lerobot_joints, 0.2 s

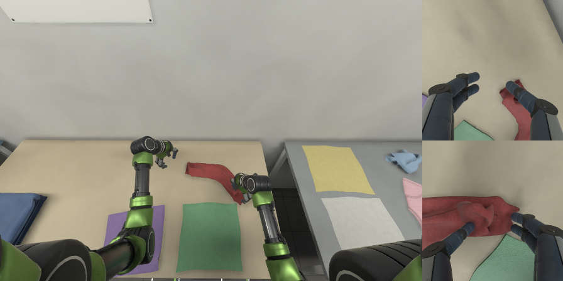R joints -7 -11 109 20 -63 148, 442 -143 810, -1 -1 -100, -81 -59 1, 62, tips 0 -40 145, 12 39 147, -12 39 147. L joints 7 10 96 32 -76 127, 589 223 882, 9 0 -100, 70 -71 6, 45, tips 0 32 146, 12 -31 147, -12 -31 146. Torso joints 662. Base. Head 0 52. Camera 109 0 1661, 62 0 -78, 0 -100 0
{"right_j1.pos": -7.1, "right_j2.pos": -11.3, "right_j3.pos": 108.7, "right_j4.pos": 20.2, "right_j5.pos": -63.2, "right_j6.pos": 147.6, "right_grip.pos": 49, "right_thumb_x.pos": 0.0, "right_thumb_y.pos": -40.3, "right_thumb_z.pos": 145.1, "right_index_x.pos": 11.5, "right_index_y.pos": 39.3, "right_index_z.pos": 146.6, "right_middle_x.pos": -11.5, "right_middle_y.pos": 39.0, "right_middle_z.pos": 146.8, "left_j1.pos": 6.8, "left_j2.pos": 10.0, "left_j3.pos": 96.4, "left_j4.pos": 31.9, "left_j5.pos": -76.1, "left_j6.pos": 127.5, "left_grip.pos": 36, "left_thumb_x.pos": 0.0, "left_thumb_y.pos": 31.8, "left_thumb_z.pos": 145.7, "left_index_x.pos": 11.5, "left_index_y.pos": -30.7, "left_index_z.pos": 147.0, "left_middle_x.pos": -11.5, "left_middle_y.pos": -30.7, "left_middle_z.pos": 146.5, "t1.pos": 661.7, "forward.pos": 0.0, "left.pos": 0.0, "turn_left.pos": 0.0, "pan.pos": 0.0, "tilt.pos": 51.6}

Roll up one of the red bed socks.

{"right_j1.pos": -7.1, "right_j2.pos": -11.4, "right_j3.pos": 107.8, "right_j4.pos": 20.3, "right_j5.pos": -62.2, "right_j6.pos": 147.2, "right_grip.pos": 49, "right_thumb_x.pos": 0.0, "right_thumb_y.pos": -40.0, "right_thumb_z.pos": 145.1, "right_index_x.pos": 11.5, "right_index_y.pos": 39.0, "right_index_z.pos": 146.5, "right_middle_x.pos": -11.5, "right_middle_y.pos": 38.7, "right_middle_z.pos": 146.8, "left_j1.pos": 6.8, "left_j2.pos": 9.9, "left_j3.pos": 96.5, "left_j4.pos": 31.9, "left_j5.pos": -76.1, "left_j6.pos": 127.5, "left_grip.pos": 36, "left_thumb_x.pos": 0.0, "left_thumb_y.pos": 31.4, "left_thumb_z.pos": 145.7, "left_index_x.pos": 11.5, "left_index_y.pos": -30.0, "left_index_z.pos": 146.9, "left_middle_x.pos": -11.5, "left_middle_y.pos": -30.3, "left_middle_z.pos": 146.4, "t1.pos": 661.7, "forward.pos": 0.0, "left.pos": -0.1, "turn_left.pos": 0.0, "pan.pos": 0.2, "tilt.pos": 51.6}
